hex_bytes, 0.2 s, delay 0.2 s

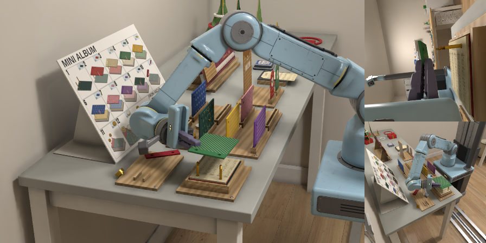R 18 594 1306, 60 3 -80, -9 100 -3, 3. Camera 683, -1 38 93, 100 2 0

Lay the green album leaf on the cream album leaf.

7EB8728007FC7FF80EFFF
